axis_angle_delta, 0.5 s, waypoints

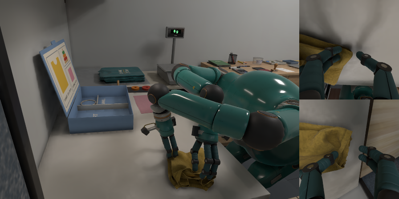R 492 281 813, 24 40 -88, 0 91 42, 48, tips 0 -34 146, 12 31 146, -12 30 146. L 540 133 784, -23 1 -97, 0 -100 -1, 35, tips 0 25 145, 12 -25 146, -12 -29 147. Base. Camera 777 671 1243, -25 -88 -40, -97 26 4

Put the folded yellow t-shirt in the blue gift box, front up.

right position: -0.1 1.3 0.0; rotation: 0.91 0.41 0.09 0.4; gripper: 3.4; thumb: 0.0 0.9 -0.1; index: 0.0 0.0 0.0; middle: 0.0 0.0 0.0
left position: 0.0 -0.2 -0.1; rotation: -0.92 -0.37 -0.12 0.4; gripper: 2.1; thumb: 0.0 0.0 0.0; index: 0.0 0.1 0.1; middle: 0.0 1.1 -0.2
